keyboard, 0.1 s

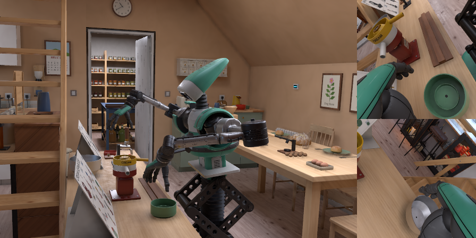R -322 306 1945, -2 100 0, -76 -2 -65, 96, tips 15 -23 117, 21 115 120, 4 116 119, -13 117 115, -28 114 95. L -68 462 1401, 0 100 -1, 49 -1 -87, 96, tips 15 21 118, 21 -116 119, 4 -117 120, -13 -117 116, -28 -114 95. Base. Camera 598, 0 12 99, 100 -2 0

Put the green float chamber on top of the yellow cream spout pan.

R> a1 w30 e2 L> d6 f9 w6 e6
